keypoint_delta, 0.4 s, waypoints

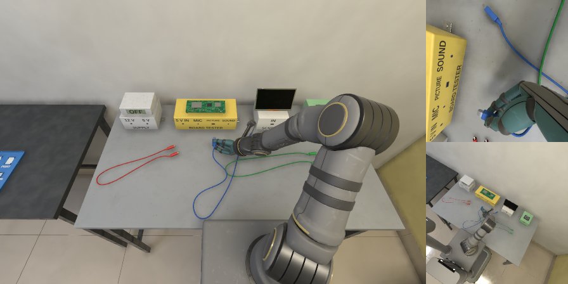R 12 645 463, -87 15 47, 17 98 0, 4, tips 13 29 105, 19 45 106, 4 47 106. Base. Head 0 54. Camera 708, 0 81 59, 100 0 0

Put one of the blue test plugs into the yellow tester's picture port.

R499519543500493498495484495t503515495i498490496m500496498 B500500500
